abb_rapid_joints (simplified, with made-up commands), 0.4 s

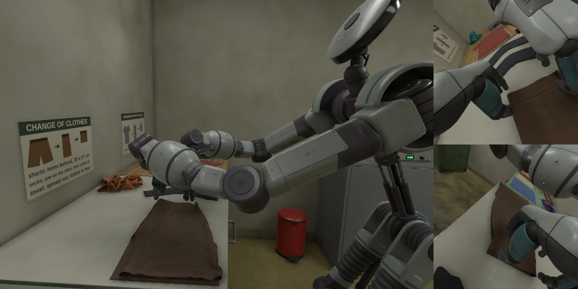R joints 67 39 -45 96 86 -79 -49, 683 -124 909, 0 1 -100, 1 100 1, 45, tips 21 25 153, 30 90 154, 6 91 155. L joints 80 4 -44 58 69 -81 -55, 829 -128 907, 1 0 -100, 0 100 0, 45, tips 21 -26 153, 30 -91 154, 6 -91 154. Torso joints 488. Base. Camera 531 865 1291, 5 -99 -16, -100 -5 2
T_ROB_R: MoveAbsJ [67.1,39.1,-44.9,96.3,85.9,-79.4,-49.5], v10, fine, tool0;
T_ROB_R: g_MoveTo 45.0;
T_ROB_R: Set_thumb [21.1,25.3,153.0];
T_ROB_R: Set_index [29.7,90.5,154.4];
T_ROB_R: Set_middle [5.8,90.9,154.6];
T_ROB_L: MoveAbsJ [79.9,3.5,-43.8,57.8,68.8,-80.7,-55.1], v10, fine, tool0;
T_ROB_L: g_MoveTo 44.8;
T_ROB_L: Set_thumb [21.5,-25.5,152.9];
T_ROB_L: Set_index [29.7,-90.9,154.4];
T_ROB_L: Set_middle [5.8,-90.6,154.1];
Set_torso [487.8];
Set_base [0.0,0.0,0.0];

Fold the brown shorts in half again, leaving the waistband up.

T_ROB_R: MoveAbsJ [63.1,39.0,-43.1,93.9,88.3,-75.7,-55.0], v100, fine, tool0;
T_ROB_R: Set_thumb [21.2,25.5,153.1];
T_ROB_R: Set_index [29.7,90.3,154.8];
T_ROB_R: Set_middle [5.9,90.8,154.6];
T_ROB_L: MoveAbsJ [79.0,2.8,-45.8,56.4,66.4,-79.9,-55.1], v100, fine, tool0;
T_ROB_L: g_MoveTo 44.9;
T_ROB_L: Set_thumb [21.8,-25.6,152.7];
T_ROB_L: Set_middle [5.8,-90.5,154.1];
Set_base [0.2,0.0,0.0];
